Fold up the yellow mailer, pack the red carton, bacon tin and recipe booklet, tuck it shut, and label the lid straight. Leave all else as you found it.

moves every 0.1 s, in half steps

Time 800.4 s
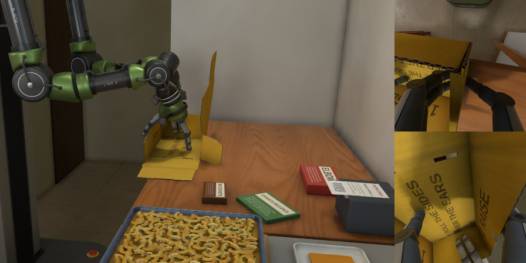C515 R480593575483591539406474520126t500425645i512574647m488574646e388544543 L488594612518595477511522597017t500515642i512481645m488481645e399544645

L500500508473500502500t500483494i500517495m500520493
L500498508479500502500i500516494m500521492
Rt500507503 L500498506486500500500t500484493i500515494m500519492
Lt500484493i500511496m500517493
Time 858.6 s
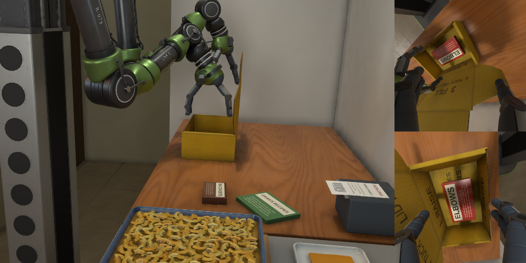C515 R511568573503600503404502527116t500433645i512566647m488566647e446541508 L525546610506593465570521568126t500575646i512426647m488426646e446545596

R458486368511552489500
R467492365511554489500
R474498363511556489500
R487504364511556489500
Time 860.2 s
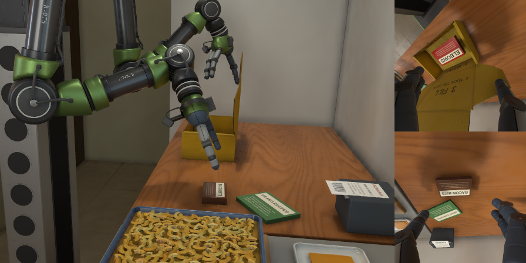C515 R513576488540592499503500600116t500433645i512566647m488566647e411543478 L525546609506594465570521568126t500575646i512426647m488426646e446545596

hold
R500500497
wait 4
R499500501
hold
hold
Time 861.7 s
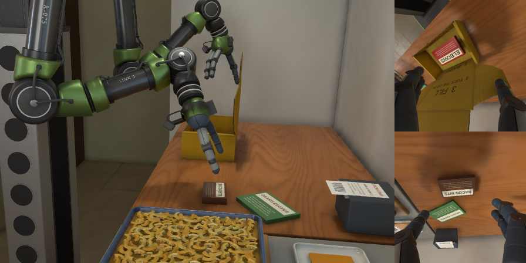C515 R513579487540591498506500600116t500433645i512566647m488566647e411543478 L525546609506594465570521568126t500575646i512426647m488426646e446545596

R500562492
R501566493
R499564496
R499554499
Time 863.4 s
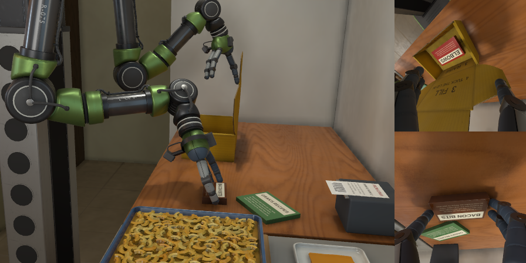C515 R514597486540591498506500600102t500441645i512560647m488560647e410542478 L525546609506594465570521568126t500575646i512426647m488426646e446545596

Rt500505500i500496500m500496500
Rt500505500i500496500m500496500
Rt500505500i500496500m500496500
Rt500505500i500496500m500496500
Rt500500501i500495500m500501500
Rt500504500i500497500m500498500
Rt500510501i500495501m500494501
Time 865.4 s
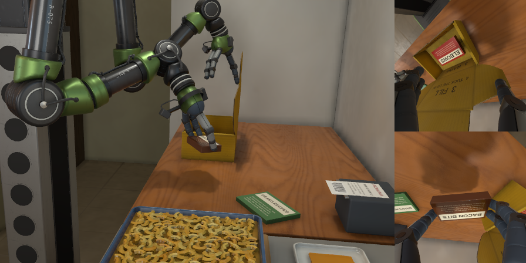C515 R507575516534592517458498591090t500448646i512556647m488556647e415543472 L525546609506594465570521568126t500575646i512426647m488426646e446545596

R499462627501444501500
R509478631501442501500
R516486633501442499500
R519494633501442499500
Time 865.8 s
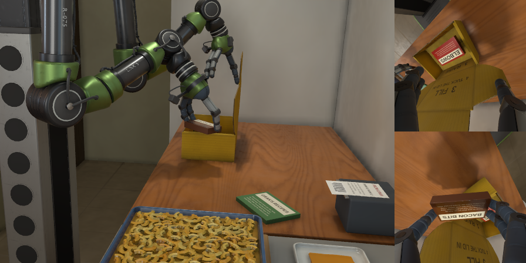C515 R508569542524593528427498568090t500448646i512556647m488556647e425545479 L525546609506594465570521568126t500575646i512426647m488426646e446545596

R522498633503442497500
R523502634503440497500
R525504630504440496500
R523506620504444496500
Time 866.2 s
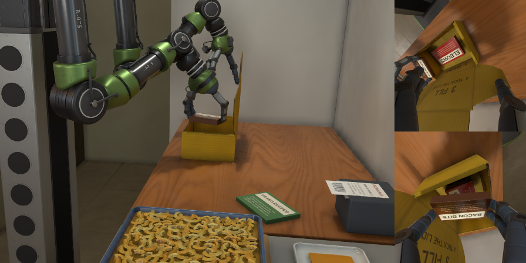C515 R511569562515592535410499543090t500448646i512556647m488556647e434545489 L525546610506594465570521568126t500575646i512426647m488426646e446545596

R523506606504452496500
R517506578503464497500
R511502552503476497500
R505502527
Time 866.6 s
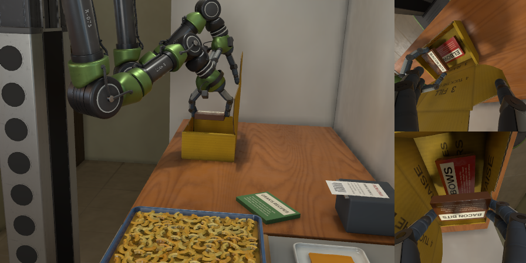C515 R514570581506592540401500515090t500448646i512556647m488556647e441544497 L525546610506593465570521568126t500575646i512426647m488426646e446545596

hold
hold
hold
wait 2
R499498496
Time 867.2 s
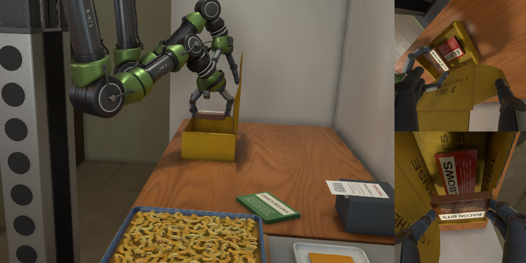C515 R515571583506591540401500513090t500448646i512556647m488556647e441544498 L525546610506593465570521568126t500575646i512426647m488426646e446545596

hold
hold
hold
R497514497
R497530497
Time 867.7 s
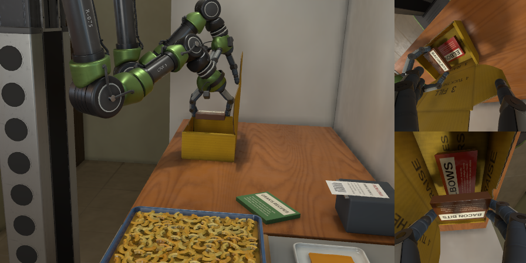C515 R515571582506591540401500513090t500448646i512556647m488556647e441544498 L525546610506593465570521568126t500575646i512426647m488426646e446545596

R497550497
R499560499
R499562499
R499556499
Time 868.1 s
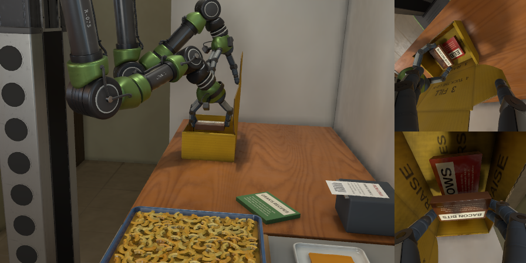C515 R515581582506591540401500514090t500448646i512556647m488556647e440544496 L525546610506593465570521568126t500575646i512426647m488426646e446545596

R497546497
R496536499
R497524500
R499514499500498500500
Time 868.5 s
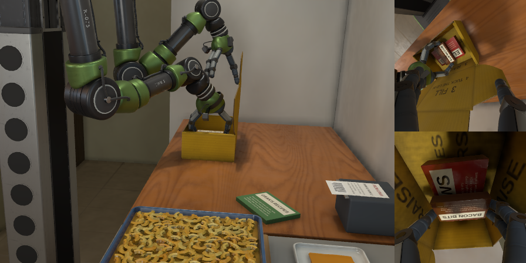C515 R515588582506591540401500514090t500448646i512556647m488556647e439544495 L525546610506593465570521568126t500575646i512426647m488426646e446545596

R499506499
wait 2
Rt500508500i500492501m500492501
Rt500503500i500497500m500497500
Rt500499500i500501500m500501500
Rt500498500i500502500m500502500
Rt500497500i500504500m500504500
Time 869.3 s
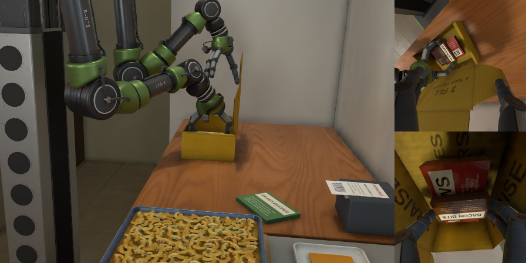C515 R515589582505591540401500513094t500446645i512558647m488557647e439544495 L525546610506593465570521568126t500575646i512426647m488426646e446545596

Rt500496500i500504500m500504500
Rt500495500
Rt500495500i500501500m500501500
R499496499m500499500
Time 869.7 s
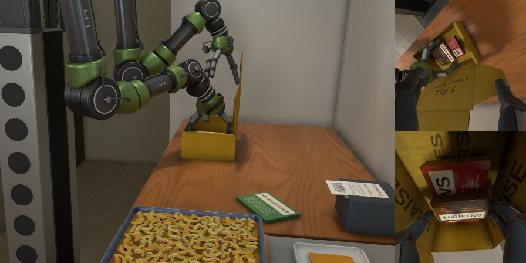C515 R515589582505591540401500513102t500441645i512560647m488560647e439544495 L525546610506593465570521568126t500575646i512426647m488426646e446545596

R499478499
R499456499
R499428499
R497412500i500499500
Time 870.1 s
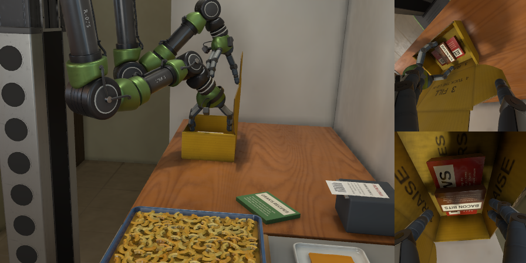C515 R515581582505591540401500513103t500440645i512560647m488559647e440544496 L525546610506593465570521568126t500575646i512426647m488426646e446545596

R497414500
R499432499
R499460499
hold
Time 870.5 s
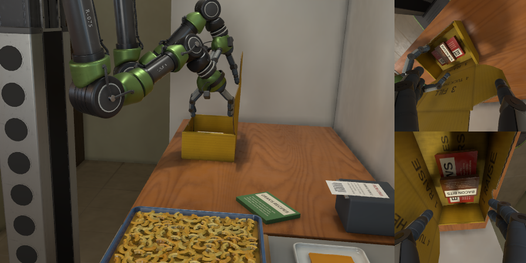C515 R515570582505591540401500513103t500440645i512559647m488559647e441544498 L525546610506593465570521568126t500575646i512426647m488426646e446545596

hold
hold
R493496485499506501500
R485494466497514503500
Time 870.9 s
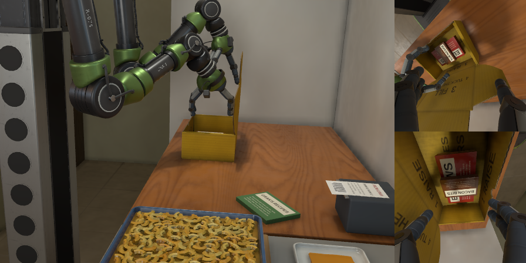C515 R514570581506592540401500514103t500440645i512559647m488559647e441544498 L525546610506593465570521568126t500575646i512426647m488426646e446545596

R473490433494526506500
R463486403492536506500
R460482383492544509500
R463480375490546510500
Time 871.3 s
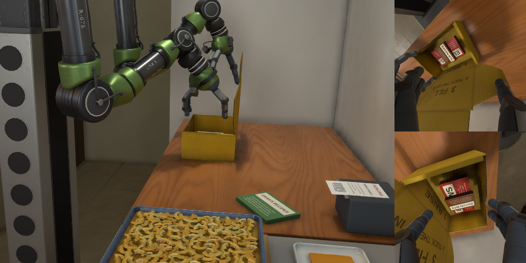C515 R509567565510593535406497535103t500440645i512559647m488559647e436545491 L525546610506593465570521568126t500575646i512426647m488426646e446545596

R470478373493544513500
R478474373493542513500
R499466377497540514500
R522458382499540513500
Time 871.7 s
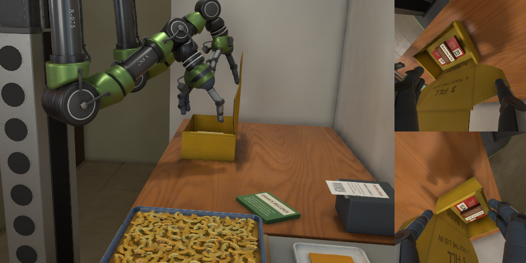C515 R507563543511595530418491557103t500440645i512559647m488559647e430545484 L525546609506593465570521568126t500575646i512426647m488426646e446545596

R542454388503538514500
R553454390503534514500
R556458387506532514500
R550462385507530513500
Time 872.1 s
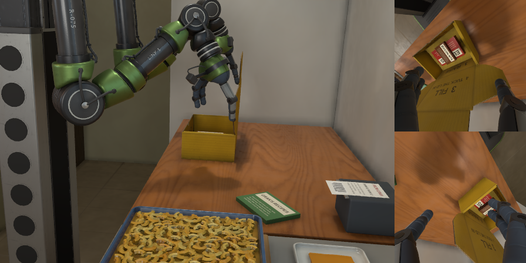C515 R516555524508595531433483572103t500440645i512559647m488559647e433545486 L525546610506593465570521568126t500575646i512426647m488426646e446545596

R539468388509528511500
R528474399510524510500
R519482423507518507500
R512488447504512504500
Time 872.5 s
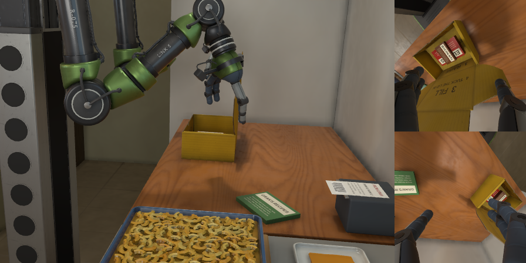C515 R521551508507593535445475579103t500440645i512559647m488559647e438545487 L525546609506594465570521568126t500575646i512426647m488426646e446545596

R505494472
hold
hold
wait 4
R499498501
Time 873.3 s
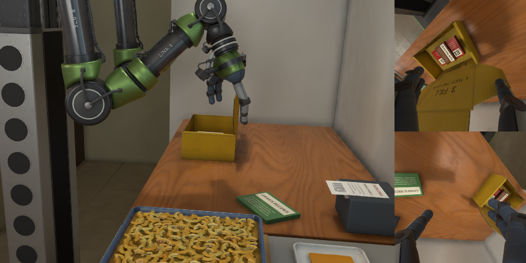C515 R522551506508593535446474580103t500440645i512559647m488559647e439545487 L525546609506594465570521568126t500575646i512426647m488426646e446545596

hold
hold
R497500500
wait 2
B496499500
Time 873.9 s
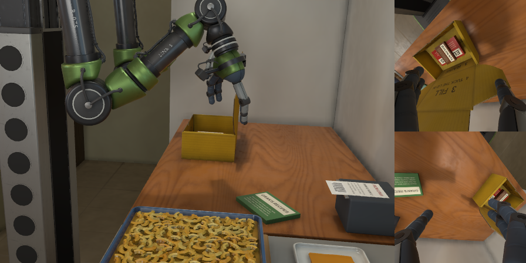C515 R522551506508593535446474580103t500440645i512559647m488559647e439545487 L525546609506594465570521568126t500575646i512426647m488426646e446545596

B485495500
B469490500
B456487500
B450485500
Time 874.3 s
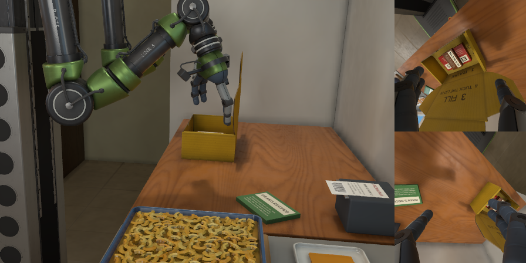C515 R508551503507593535446474580103t500440645i512559647m488559647e428545485 L512546607506594465570521568126t500575646i512426647m488426646e435545594

B452486500
B461488500
B477493500
B493495500
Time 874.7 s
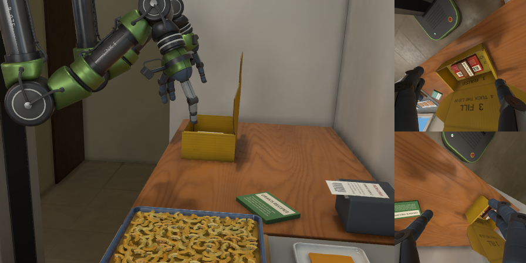C515 R491550500508593535446475580103t500440645i512559647m488559647e411545482 L495545604507594465570520568126t500575646i512426647m488426646e418545591

B501488500
B500472500
B497456500
B495446500
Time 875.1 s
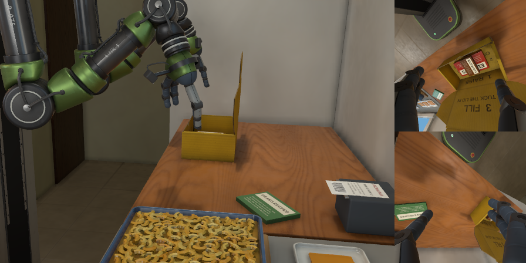C515 R493551489507594535446474580103t500440645i512559647m488559647e410545472 L496547593506593465570521568126t500575646i512426647m488426646e417545581

B494441500
B494441500
B496447500
B497458500
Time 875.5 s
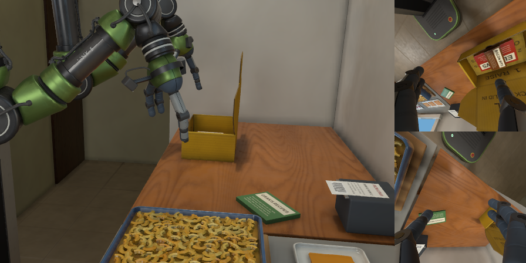C515 R487551464508593536446474580103t500440645i512559647m488559647e405545448 L490546567506594466570520568126t500575646i512426647m488426646e412545557

B498473500
B499489500
hold
hold
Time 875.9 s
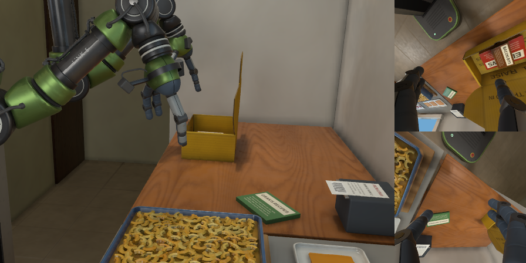C515 R486551460508593535446474580103t500440645i512559647m488559647e404545441 L490546564506594465570521568126t500575646i512426647m488426646e411545550

hold
hold
hold
hold
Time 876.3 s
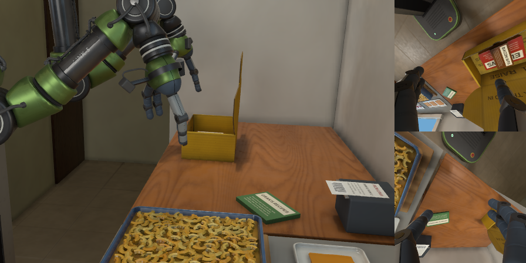C515 R486551460508593535446474580103t500440645i512559647m488559647e404545441 L490546564506594465570521568126t500575646i512426647m488426646e411545550

hold
hold
hold
L501504487501502501500t500492500i500509500m500509500
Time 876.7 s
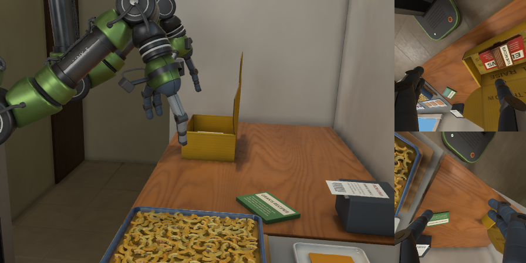C515 R486551460508593535446474580103t500440645i512559647m488559647e404545441 L490546564506594465570521568126t500575646i512426647m488426646e411545550

L508508469t500494501i500503501m500503501
L516520438506506503500t500487504i500509503m500510503
L527528412507508504500t500497499i500503499m500504499
L534534393509512506500i500501499m500502499
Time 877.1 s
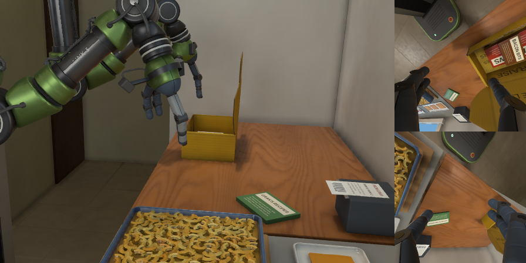C515 R486551460508593535446474580103t500440645i512559647m488559647e404545441 L493549555503595468572520567112t500564648i512435649m488435648e410545550

L538536389510512504500i500499498m500500498
L541536389509512503500t500499500i500500499m500501500
L543536389509512503500t500486503i500511502m500511502
L549534392509512503500t500499500i500502500m500501500
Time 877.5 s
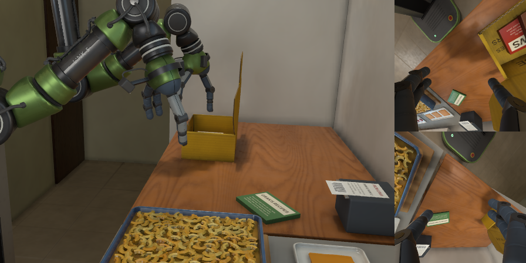C515 R486551460508593535446474580103t500440645i512559647m488559647e404545441 L501557534498596474577518562102t500559647i512439648m488440648e415545548

L553534393510512501500t500496500i500503500m500504500
L558532397510512501500t500506498i500497499m500496499
L562530399510512498500
L565530401510512498500
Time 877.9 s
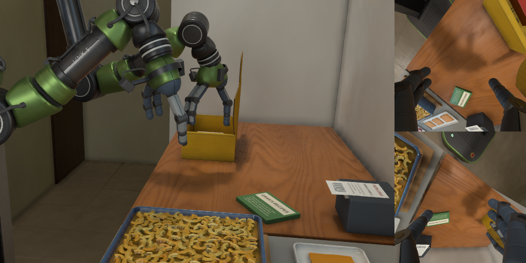C515 R486551460508593535446474580103t500440645i512559647m488559647e404545441 L512562516495598481581515557109t500563646i512437647m488438647e425543543

L566530403510512498500
L568530401511514497500
L568530401511514497500
L566532403511514494500
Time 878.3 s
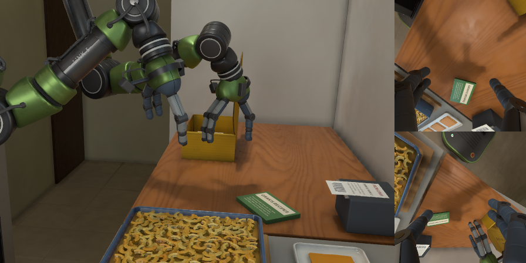C515 R486551460508593535446474580103t500440645i512559647m488559647e404545441 L524568499495599488585511551110t500564646i512437647m488437647e437539535

L566532403511512494500
L564532403510512493500
L564532403510512493500
L558530411510512493500
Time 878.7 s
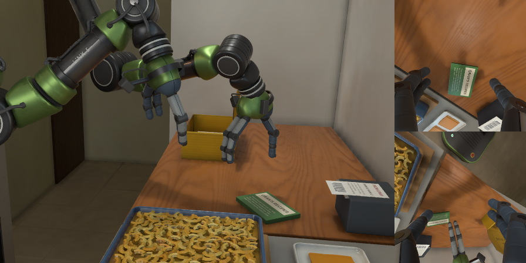C515 R486551460508593535446474580103t500440645i512559647m488559647e404545441 L535574482497600495589505545110t500564646i512437647m488437647e448532524

L553526423510510493500
L539518443506508494500
L525512463504506496500
L511506480
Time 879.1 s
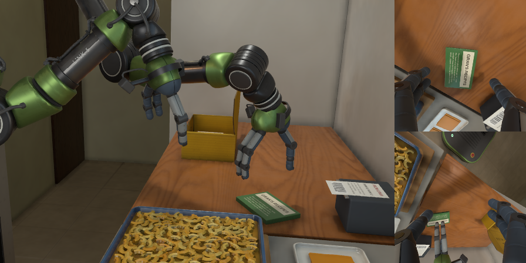C515 R486551460508593535446474580103t500440645i512559647m488559647e404545441 L542578472499600500591500541110t500564646i512437647m488437647e455525515

hold
L500498500
hold
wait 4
L499498504
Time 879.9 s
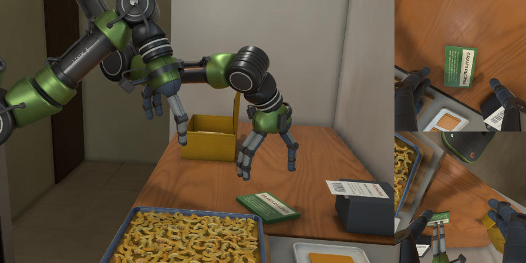C515 R486551460508593535446474580103t500440645i512559647m488559647e404545441 L543578472500600500591500541110t500564646i512437647m488437647e456524515

hold
hold
hold
L499510499
L499526496
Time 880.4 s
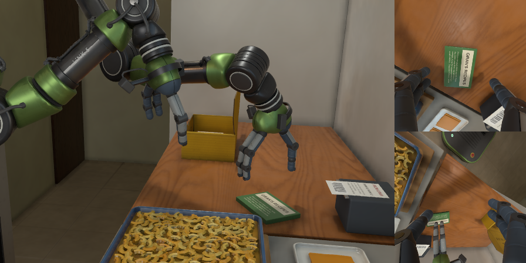C515 R486551460508593535446474580103t500440645i512559647m488559647e404545441 L543578472500600500591500541110t500564646i512437647m488437647e456524515

L501546493
L503560491
L503566491
L499566496
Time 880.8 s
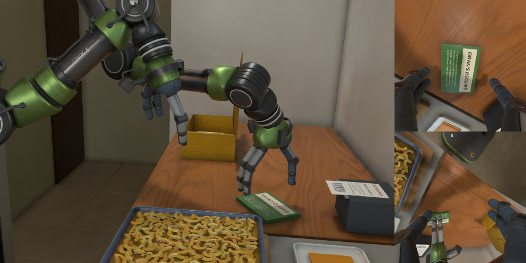C515 R486551460508593535446474580103t500440645i512559647m488559647e404545441 L543588471500600500591500541110t500564646i512437647m488437647e457522513

L499554499
L499544501
L499530501
L497520503
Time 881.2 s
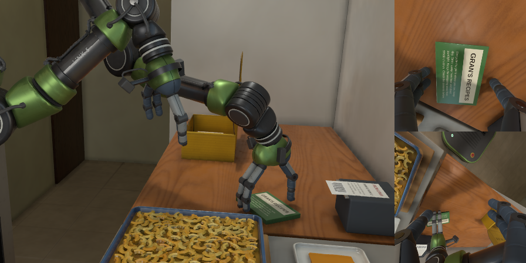C515 R486551460508593535446474580103t500440645i512559647m488559647e404545441 L544597470500600500591500541110t500564646i512437647m488437647e459521512

hold
L499502501
hold
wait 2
Lt500495500i500504500m500504500
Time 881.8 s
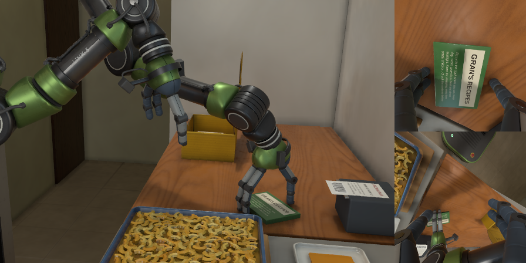C515 R486551460508593535446474580103t500440645i512559647m488559647e404545441 L544598470500600500591500541110t500564646i512437647m488437647e459520512

hold
Lt500495500m500504500
Lt500495500i500504500m500504500
Lt500495500i500504500m500504500
Lt500495500i500504500m500504500
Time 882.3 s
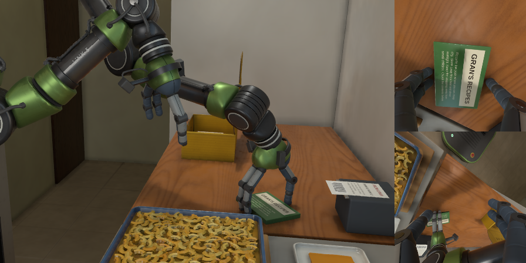C515 R486551460508593535446474580103t500440645i512559647m488559647e404545441 L544598470500600500591500541097t500556646i512442647m488442647e459520512

Lt500495500i500504500m500504500
Lt500495500i500504500m500505500
Lt500495500i500505500m500505500
Lt500495500i500505500m500505500
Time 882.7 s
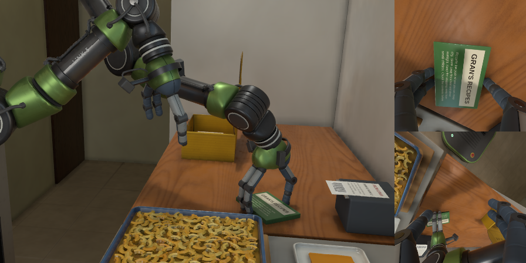C515 R486551460508593535446474580103t500440645i512559647m488559647e404545441 L544598470500600500591500541088t500551646i512446647m488446647e459520512

Lt500501500i500505500m500499500
Lt500497500i500502500m500503500
Lt500492500i500505501m500506501
Lt500487500i500508501m500510501
